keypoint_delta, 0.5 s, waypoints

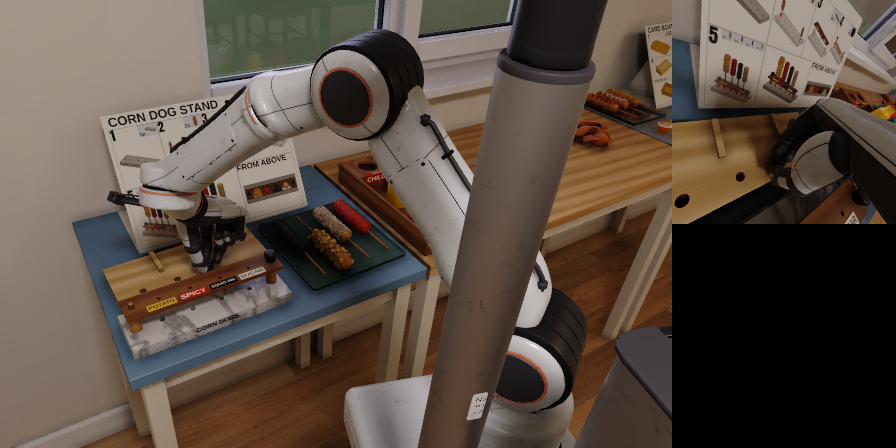R -235 704 886, 0 100 1, 24 -1 97, 17, tips 21 47 177, 34 86 178, 9 85 178, -14 57 94, -30 56 84. Base. Camera 749, 2 56 83, 100 -4 0

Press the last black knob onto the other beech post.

R500500500504500517496500483t501515495i498494498m500494497r500500494l501501494 B500500500
